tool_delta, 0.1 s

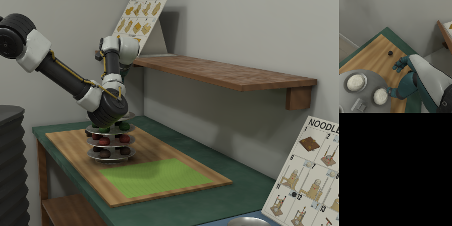R -213 312 1664, -2 100 1, -50 -1 87, 52, tips 15 14 124, 24 81 126, 7 80 125, -10 41 62, -21 39 57. Base. Camera 540, 0 22 98, 100 -1 0

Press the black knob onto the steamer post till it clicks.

R499542520500500514500t500500500i500500500m500499500r500500502l500500502 B500500500
